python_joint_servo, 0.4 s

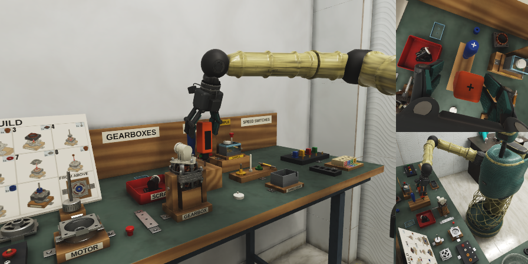R joints 110 51 80 110 83 83 69, 772 -231 196, 37 -7 -93, -18 -98 0, 85. Torso joints 510. Base. Camera 156 366 315, 72 -68 -14, -69 -72 -3
arm.servo_j([1.925, 0.894, 1.390, 1.926, 1.454, 1.450, 1.212])
arm.gripper.move(0.085)
torso.move(0.510)
base.move(0.000, 0.000, 0.000)

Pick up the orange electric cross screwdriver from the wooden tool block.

arm.servo_j([1.904, 0.821, 1.413, 1.718, 1.771, 1.603, 1.066])
